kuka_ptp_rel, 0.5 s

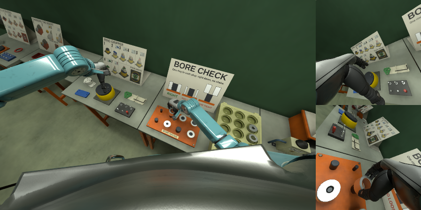R joints 10 14 -27 85 14 -51 6, 444 -146 957, 0 0 -100, 94 34 0, 42, tips 16 17 124, 22 74 125, 4 75 125. L joints 70 47 -79 107 43 -72 64, 509 205 1208, 0 0 -100, -100 0 0, 96, tips 15 12 123, 21 -106 124, 4 -106 125. Torso joints 580. Base. Camera 83 -8 1623, 53 -6 -85, -11 -99 0

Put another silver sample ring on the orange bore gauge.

R: PTP_REL {A1 0.06, A2 -2.06, A3 -0.82, A4 -6.83, A5 -3.48, A6 6.50, A7 -0.02}
R: GRIP(26.7)
